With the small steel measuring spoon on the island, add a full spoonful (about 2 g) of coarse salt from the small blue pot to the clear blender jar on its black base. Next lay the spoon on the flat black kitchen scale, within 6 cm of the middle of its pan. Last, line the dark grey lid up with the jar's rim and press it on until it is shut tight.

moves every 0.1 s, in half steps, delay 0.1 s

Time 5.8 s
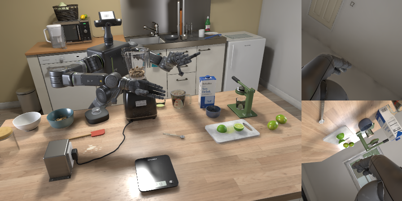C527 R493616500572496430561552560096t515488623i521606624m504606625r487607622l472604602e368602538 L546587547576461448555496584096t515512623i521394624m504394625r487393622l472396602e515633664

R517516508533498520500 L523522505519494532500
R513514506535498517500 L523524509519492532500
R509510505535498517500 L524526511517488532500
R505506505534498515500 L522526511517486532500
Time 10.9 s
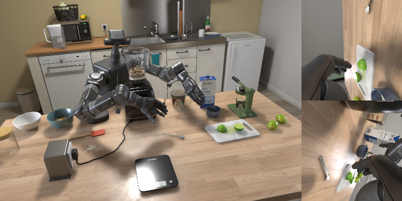C527 R495648501569553451545521586096t515488623i521606624m504606625r487607622l472604602e393651532 L556649547573567488516500599096t515512623i521394624m504394625r487393622l472396602e514646646

Re480468499
Re484468498
Re486468500
Re490468499 L499498504
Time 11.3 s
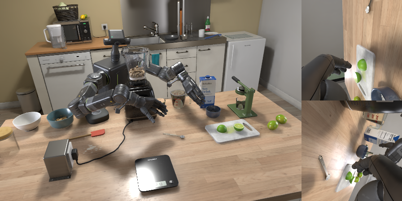C527 R495648501569553451546521586096t515488623i521606624m504606625r487607622l472604602e388643531 L556649547573567488516500599096t515512623i521394624m504394625r487393622l472396602e514646646

Re488472502
Re490472501
Re494470501
Re492472503
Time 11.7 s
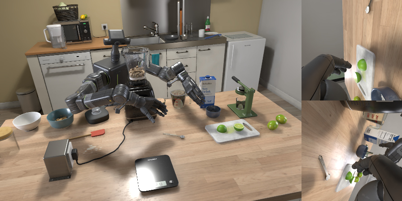C527 R495648501569553451546521586096t515488623i521606624m504606625r487607622l472604602e385637531 L556649547573567488516500599096t515512623i521394624m504394625r487393622l472396602e514646646

Re496472503
hold
hold
hold
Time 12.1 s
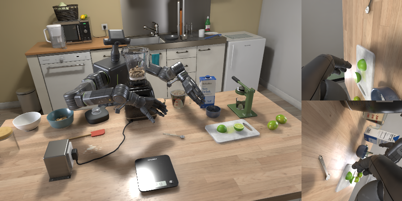C527 R495648501569553451546521586096t515488623i521606624m504606625r487607622l472604602e384631532 L556649547573567488516500599096t515512623i521394624m504394625r487393622l472396602e514646646

hold
Le502490502
Le512478511
Le516468514
Le514464514
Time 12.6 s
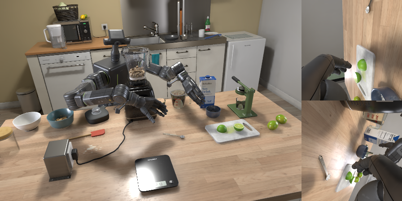C527 R495648501569553451545521586096t515488623i521606624m504606625r487607622l472604602e384631532 L556649547573567488516500599096t515512623i521394624m504394625r487393622l472396602e515644647

Le512462512
Le510462511
Re500494500 Le505462509
Le503460508
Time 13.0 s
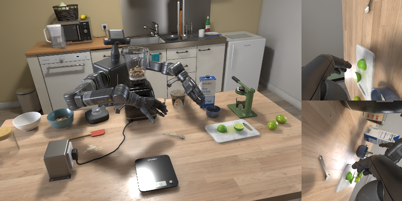C527 R495648502569553451545521586096t515488623i521606624m504606625r487607622l472604602e384631532 L556649547574567489516500599096t515512623i521394624m504394625r487393622l472396602e518636651

Le501462506
Le498474502
hold
hold
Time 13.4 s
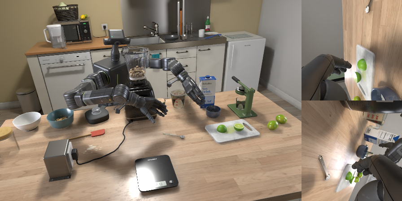C527 R495648501569553451545521586096t515488623i521606624m504606625r487607622l472604602e384630532 L556649547573567488516500599096t515512623i521394624m504394625r487393622l472396602e519628653

hold
hold
L508498501501494504500
L518502501501486506500e479486477
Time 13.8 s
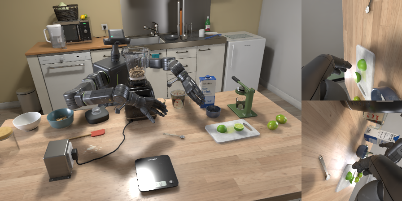C527 R495648501569553451545521586096t515488623i521606624m504606625r487607622l472604602e384630532 L556649547573567489515500599096t515512623i521394624m504394625r487393622l472396602e519628653

L531510506501478506500e474484473
L544516510501474504500
L548522511500474502500
L546526510500474498500
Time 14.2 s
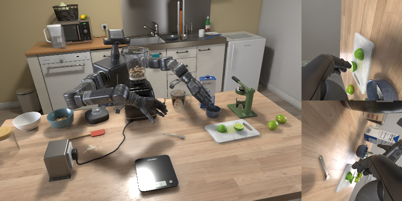C527 R495648501569553451546521586096t515488623i521606624m504606625r487607622l472604602e384630532 L564652548571570502498499600096t515512623i521394624m504394625r487393622l472396602e515626648

L531526506497478494500
L517528504497484494500
L507518505
L501504504
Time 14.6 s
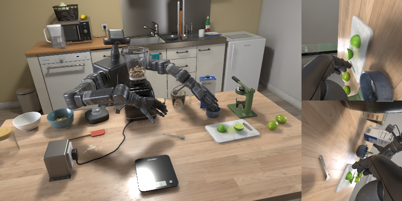C527 R495648501569553451545521586096t515488623i521606624m504606625r487607622l472604602e384630532 L570658549572569511485500599096t515512623i521394624m504394625r487393622l472396602e509630642

L499498504500500500500
L499498504
hold
hold
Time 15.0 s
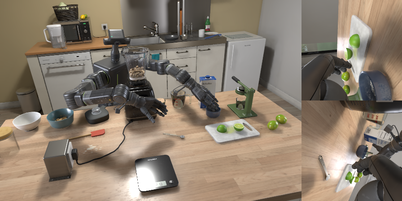C527 R495648502569553451545521586096t515488623i521606624m504606625r487607622l472604602e384630532 L571658549572569512484500599096t515512623i521394624m504394625r487393622l472396602e508630641

L503514506
L509528507
L513534508
L513532508
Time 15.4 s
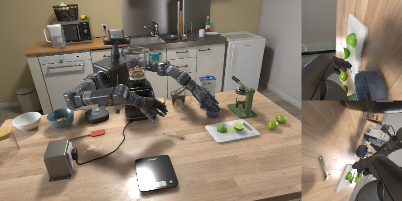C527 R495648501569553451545521586096t515488623i521606624m504606625r487607622l472604602e384630532 L572663549572569512484500599096t515512623i521394624m504394625r487393622l472396602e508632642

L509526509
L505520507
L505514505
L503510504
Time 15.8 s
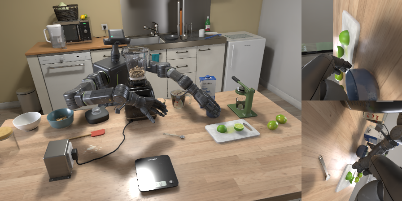C527 R495648501569553451545521586096t515488623i521606624m504606625r487607622l472604602e384630532 L574669550572569512484500599096t515512623i521394624m504394625r487393622l472396602e509635642

hold
L497500506
Lt500498501i500502501m500503500r500503500l500502501
L499498506t500492501i500508501m500508500r500508500l500506503
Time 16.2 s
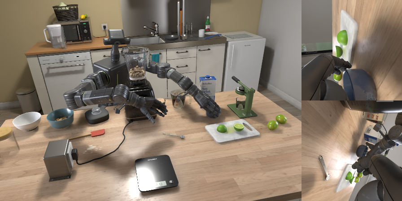C527 R495648501569553451545521586096t515488623i521606624m504606625r487607622l472604602e384630532 L575670550572569512484500599096t515512623i521394624m504394625r487393622l472396602e509636641

Lt500489501i500511501m500512500r500512500l500508504
Lt500493500i500511500m500512500r500511500
Lt500495500i500504500m500505500r500505500l500505502
Lt500495501m500501500r500505500l501505502
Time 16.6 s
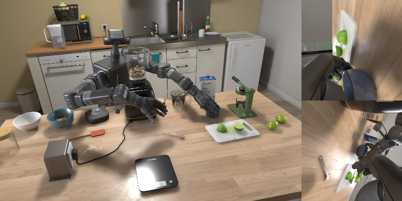C527 R495648501569553451545521586096t515488623i521606624m504606625r487607622l472604602e384630532 L575670550572569512484500599082t515503624i521406625m504406625r488406622l472404606e509636641

Lt500482502i500505501m500502500
Lt500472500i500512501m500505500
L499496504t501470499i499515501m500508500
L499492504i499517501m500510500
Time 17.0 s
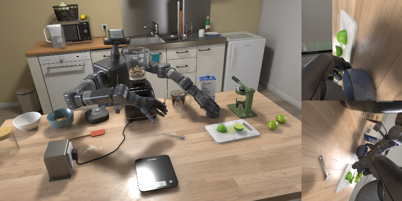C527 R495648502569553451545521586096t515488623i521606624m504606625r487607622l472604602e384630532 L575670550572569512484500599079t515499625i521405625m504404625r488410622l473408608e509636641

L499486504t501472499i499518501m500511500
L497480505
L497478505
L497480505
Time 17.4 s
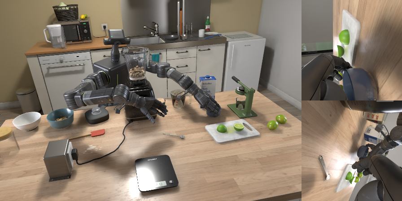C527 R495648501569553451545521586096t515488623i521606624m504606625r487607622l472604602e383630532 L575668550572569512484500599079t516498625i521405625m504404625r488410622l473408608e508635641

L497484505
hold
L497494506
hold
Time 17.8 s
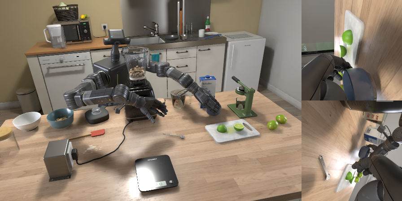C527 R495648501569553451545521586096t515488623i521606624m504606625r487607622l472604602e383630532 L575665550572569512484500599079t516498625i521405625m504404625r488410622l473408608e508634641

hold
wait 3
L497496506
hold
hold
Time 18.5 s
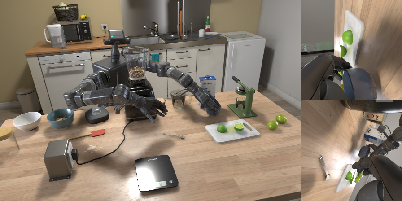C527 R495648501569553451545521586096t515488623i521606624m504606625r487607622l472604602e383630532 L575665550572569512484500599079t516498625i521405625m504404625r488410622l473408608e508634641

hold
L479496497500506500500t499472499
L458496490500514500500
L443496482500522500500
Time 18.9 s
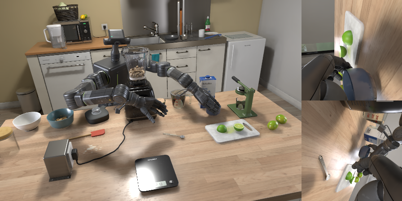C527 R495648501569553451545521586096t515488623i521606624m504606625r487607622l472604602e383630532 L573665549572569510486500599079t516498625i521405625m504404625r488410622l473408608e509634642

L434496475500528500500e514496512
L427496468500532500500e505496505
L427496466500534500500e500502502
L427496466498536500500e497508496
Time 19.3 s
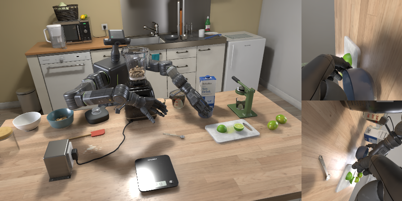C527 R495648502569553451545521587096t515488623i521606624m504606625r487607622l472604602e384631532 L560665543573568496505500600079t515498625i521405625m504404625r488410622l473408608e513633646

L431498467498536500500e495510493
L435496467500538500500
L439498470500536500500
L452500476500528500500
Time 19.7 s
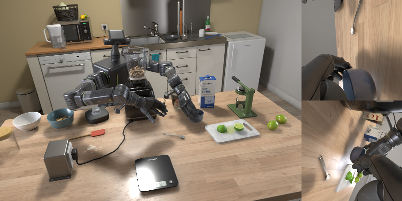C527 R495648501569553451546521586096t515488623i521606624m504606625r487607622l472604602e384631532 L544665534569568476533500595079t515498625i521405625m504404625r488410622l473408608e513635645

L468508484500520502500
L483512494
L494514501
L499512504
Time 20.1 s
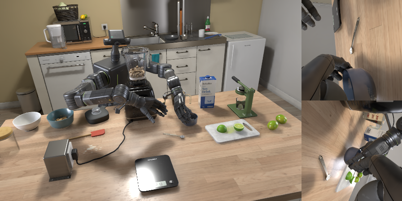C527 R495648501569553451546521586096t515488623i521606624m504606625r487607622l472604602e384631532 L537667529564569466547500588079t515498625i521405625m504404625r488410622l473408608e511638643

L499508504t500479500i499513501m501508500
L499502504t500493500i500504500m500503500
L499498504t500501500i500499500m500499500r500499500
Lt500501500i500499500r500498500l500498500
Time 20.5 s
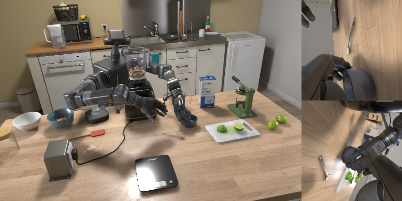C527 R495648501569553451545521586096t515488623i521606624m504606625r487607622l472604602e384631532 L537670528564569466547500588079t515499625i521405625m504404625r488410622l473408608e511639643

Lt500501500i500498500m500498500r500497500
Lt500501500i500498500m500497500r500497500l500497499
Lt500506500i500495500m500494500r500493500l500494497
Lt500510499i500495500m500492500r500489500l500492496
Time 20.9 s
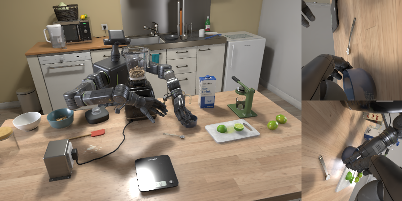C527 R495648501569553451545521586096t515488623i521606624m504606625r487607622l472604602e384631532 L537670529564569466547500588084t515501625i521402625m504402625r488407622l473407608e511639643

Lt500509498i500494499l499490495
L499498504r500493500
Lr500496500
hold
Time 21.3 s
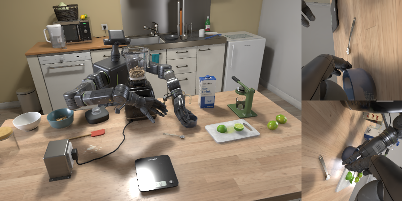C527 R495648501569553451545521586096t515488623i521606624m504606625r487607622l472604602e384631532 L537670529564569466547500589096t515511623i522396625m504394625r487397622l473400604e511639643

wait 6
L499496504
L497488505
L495476507
L491462509
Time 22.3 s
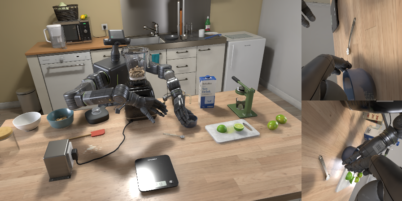C527 R495648501569553451545521586096t515488623i521606624m504606625r487607622l472604602e384631532 L537669529564569466547500588096t515512623i522395624m504394625r487393622l472396602e511639643

R501498506 L490450516498502500500e510472511
R512502516503496495500 L497436537497506506500e531458534
R528508528507490491500 L507430562498510512500e548460558
R537512535508486485500 L517436580498512514500e556476571
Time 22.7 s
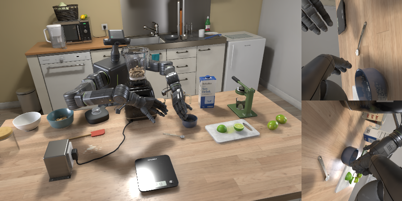C527 R496648502569553451545521587096t515488623i521606624m504606625r487607622l472604602e384631532 L535661531563569465548501588096t515512623i522395624m504394625r487393622l472395602e515632647

R542518539511484478500 L522444588498510512500e555488579
R553524545515484480500 L522448588501506506500e546484570
R565526549520486483500 L520448584504500497500e535480564
R578520552520492495500 L517450580505492489500e526478559
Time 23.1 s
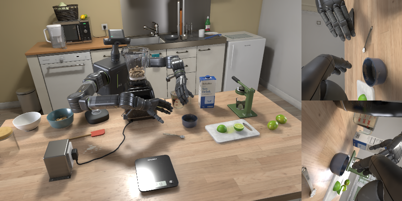C527 R505652510580547463538508592096t515488623i521606624m504606625r487607622l472604602e389637531 L539648547554573459554507584096t515512623i522395624m504394625r487393622l472395602e527628664

R582510555515496508500 L517452576502488486500e520474556
R581498557509500519500 L513462565501490490500
R574492554505502523500 L511470551501492494500
R557502545501500522500 L506486529
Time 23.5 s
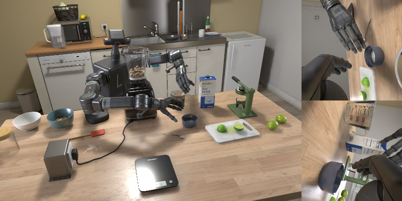C527 R522657521582552474532496595096t515488623i521606624m504606625r487607622l472604602e405637532 L543638564562569464549501587096t515512623i522395624m504394625r487393622l472395602e532623678

R537512531498500516500e553480515 L501494510
R518510516499500508500e530486510
hold
hold
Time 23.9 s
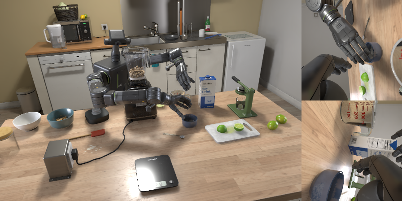C527 R533659530573564475533500594096t515488623i521606624m504606625r487607622l472604602e417632535 L544636569564569466547500588096t515512623i522395624m504394625r487393622l472395602e533622680

hold
hold
hold
L502498502
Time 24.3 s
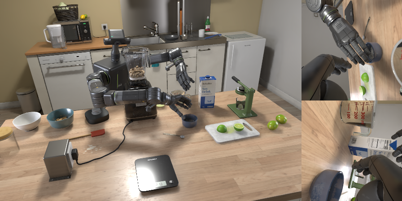C527 R533659530573563475533500594096t515488623i521606624m504606625r487607622l472604602e417632535 L544636569564569466547500588096t515512623i522395624m504394625r487393622l472395602e533621680

hold
L500496502
L500496502
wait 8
R504512499
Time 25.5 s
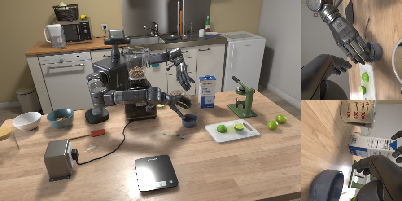C527 R533659530573563475533500594096t515488623i521606624m504606625r487607622l472604602e417632535 L544635568564569466547500588096t515512623i522395624m504394625r487393622l472395602e532622680

R510528497
R512534496
R512532496
R510524499
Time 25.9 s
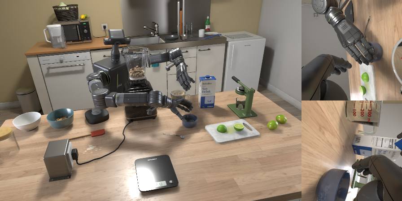C527 R535664529573563475533500594096t515488623i521606624m504606625r487607622l472604602e419635536 L545635568564569466547500588096t515512623i522395624m504394625r487393622l472395602e532622680

R506518501
R504514501
R502512502
hold
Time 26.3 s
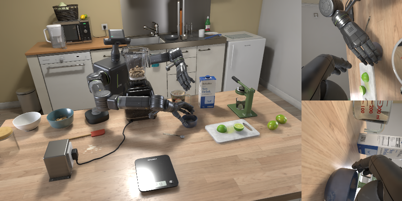C527 R536669528573563475533500594096t515488623i521606624m504606625r487607622l472604602e421638536 L544635568564569466547500588096t515512623i522395624m504394625r487393622l472395602e532621680

hold
Rt500502501i500498501m500497500r500497500l500498501
Rt500508501i500492501m500492500r500492500l500494503
Rt500511501i500489501m500488500r500488500l500492504
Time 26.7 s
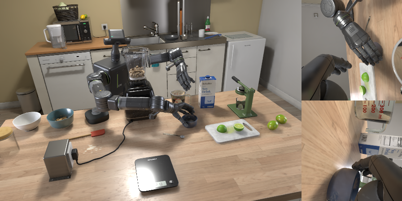C527 R537670528573563475533500594096t515489623i521604625m504605625r488605622l472603603e421638536 L545635568564569466547500588096t515512623i522395624m504394625r487393622l472395602e532621680

Rt500507500i500489500m500488500r500489500
Rt500505500i500496500m500495500r500495500l501495502
Rt500506501m500499500r500496500l501495502 L498498502
Rt500518502i500495501m500498500
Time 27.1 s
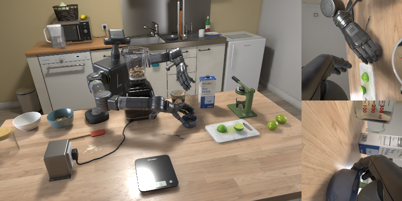C527 R537670528573563475533500594082t515497624i521594625m504595625r488593622l472595607e421638536 L545635568564569466547500588096t515512623i522395624m504394625r487393622l472395602e532622680

Rt500528500i500488501m500494500l500498501
Rt501530499i499485501m500491500
R501490504i499483501m500490500
R501482504i499482501m500488500r500499500l500499500
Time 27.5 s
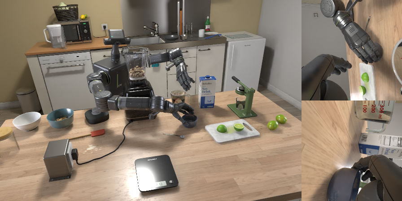C527 R537670528573563475533500594079t515502625i521595625m504597625r488591622l473592608e421638536 L544636568564569466547500588096t515512623i522395624m504394625r487393622l472395602e532622680

R498472502
R498470502
R499472504
R499478504
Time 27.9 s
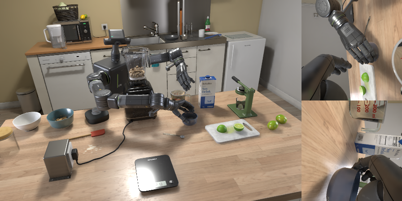C527 R537665528573563475533500594079t516502625i521595625m504596625r488590622l473591608e422637536 L544635568564569466547500588096t515512623i522395624m504394625r487393622l472395602e532621680

R499486504e506488501
hold
hold
Rt499528499i500482501m500489500
